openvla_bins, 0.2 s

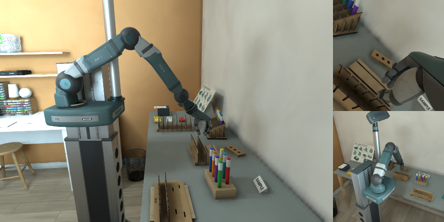R 190 115 1093, 2 97 26, 99 -5 11, 15, tips 15 32 125, 21 62 126, 4 61 125. Base. Camera 534, -2 -97 -26

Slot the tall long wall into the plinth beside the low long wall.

129 159 136 128 128 128 40 128 128 128 128 128 128 128 128 128 128 128 128
